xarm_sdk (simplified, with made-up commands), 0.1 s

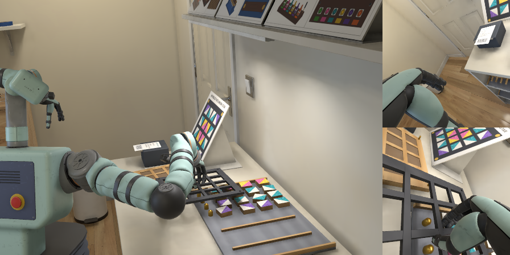R 327 -498 72, -1 -1 -100, 97 -24 0, 18, tips 14 26 104, 16 53 105, 4 60 105. L 401 54 275, 0 1 -100, -100 0 0, 81, tips 13 10 103, 18 -89 104, 3 -90 105. Base. Camera -1067 -868 717, 92 25 -29, 24 -97 -8
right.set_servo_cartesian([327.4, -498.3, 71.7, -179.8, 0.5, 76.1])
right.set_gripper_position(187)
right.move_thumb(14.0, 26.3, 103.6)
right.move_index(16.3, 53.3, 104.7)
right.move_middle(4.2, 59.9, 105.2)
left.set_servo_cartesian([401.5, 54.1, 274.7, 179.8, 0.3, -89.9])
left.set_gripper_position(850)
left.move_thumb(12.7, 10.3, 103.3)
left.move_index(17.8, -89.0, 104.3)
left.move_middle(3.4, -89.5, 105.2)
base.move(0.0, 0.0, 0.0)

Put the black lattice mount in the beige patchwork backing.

right.set_servo_cartesian([366.1, -449.7, 70.7, -180.0, 0.0, 76.6])
right.set_gripper_position(32)
right.move_thumb(14.0, 46.3, 95.7)
right.move_index(16.7, 40.2, 100.0)
right.move_middle(3.9, 52.0, 102.9)
left.set_servo_cartesian([401.9, 54.1, 274.8, 179.8, 0.3, -89.9])
base.move(-0.1, -0.1, 0.0)
